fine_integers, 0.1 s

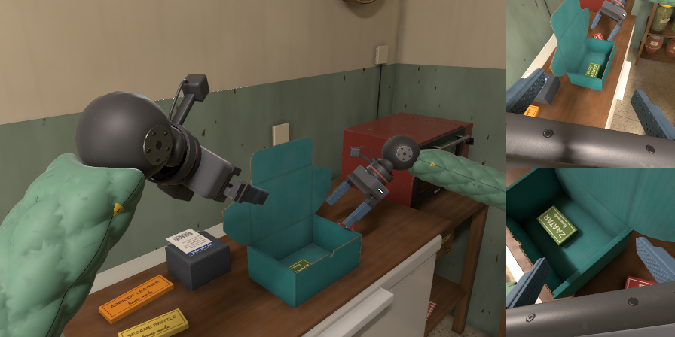R 679 -413 141, 46 55 -70, 78 -62 3, 110. L 611 36 392, 23 -83 -50, -95 -9 -29, 110. Base. Camera 231 390 594, 64 -69 -35, -74 -67 -3
67919,-41334,14110,-23660,-11658,-10238,10989,61112,3619,39203,16239,-17463,12140,11000,0,0,0

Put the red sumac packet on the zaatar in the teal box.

68290,-46394,13024,-25131,-9367,-10268,10988,61174,3629,39168,16249,-17452,12118,11000,-6,-3,-7
